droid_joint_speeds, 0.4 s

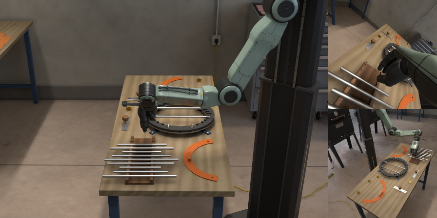R joints 45 22 78 -38 -102 90, 368 -467 108, -1 0 -100, -80 -60 1, 15, tips 19 39 149, 31 73 150, 8 74 150, -13 48 80. Torso joints 803. Base. Camera 1795 726 1140, -71 -54 -45, -60 80 0

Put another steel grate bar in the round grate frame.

[-0.10, 0.12, -0.38, 0.04, 0.13, 0.26, 0.87, 0.000, 0.000, 0.000, 0.000, 0.000, 0.000, 0.000, 0.000, 0.000, 0.000, 0.000, 0.000, 0.000, 0.000, 0.000, 0.000]
